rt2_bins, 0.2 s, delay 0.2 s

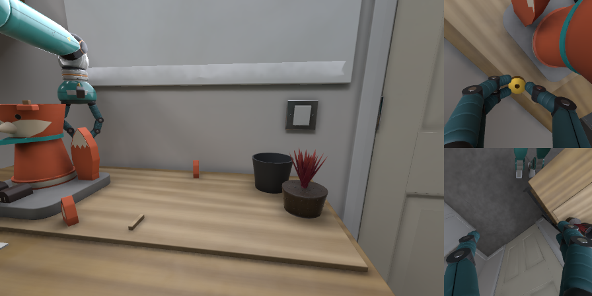R 418 -135 407, 0 0 -100, 0 100 0, 126, tips 0 -75 146, 12 74 147, -12 74 147. L 301 781 130, -1 0 -100, -99 14 1, 21, tips 0 20 145, 12 -18 147, -12 -18 147. Base. Head 46 13. Camera 173 67 226, 68 70 -22, 72 -70 0

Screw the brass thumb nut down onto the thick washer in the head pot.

0 128 128 128 128 128 128 0 128 128 128 128 128 128 128 128 128 115 121 159 128 128 151 242 128 128 128 128 128 128 128 128 128 128 128 128 128 128
